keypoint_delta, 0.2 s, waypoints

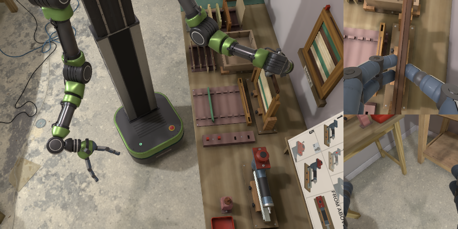R -382 1208 428, 68 56 -48, -61 6 -79, 126, tips 0 -75 146, 12 74 147, -12 74 147. L 406 1101 833, -6 89 45, 100 2 9, 6, tips 0 11 144, 12 -12 146, -12 -12 146. Base. Camera 1395, -6 87 49, 100 7 0

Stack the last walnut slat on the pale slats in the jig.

R499500500501500500501500500 L502534501490501497502500498t500484493i500517492m500516493 B500500500
